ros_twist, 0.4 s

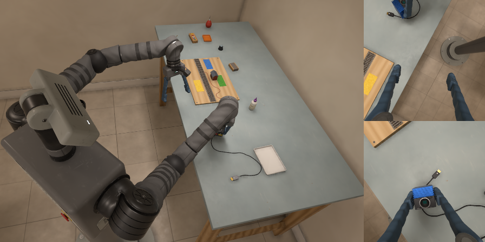R 663 -192 60, 24 10 -97, 43 -90 1, 48. L 629 69 156, -9 -24 -97, -94 34 0, 124. Camera -88 -428 1060, 53 32 -79, 61 -78 9

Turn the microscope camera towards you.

right_twist: {linear: {x: -0.037, y: 0.176, z: -0.039}, angular: {x: 0.01, y: 0.00, z: 1.26}}
right_gripper: {position: 0.038}
left_twist: {linear: {x: 0.000, y: 0.000, z: 0.000}, angular: {x: 0.00, y: 0.00, z: 0.00}}
left_gripper: {position: 0.124}
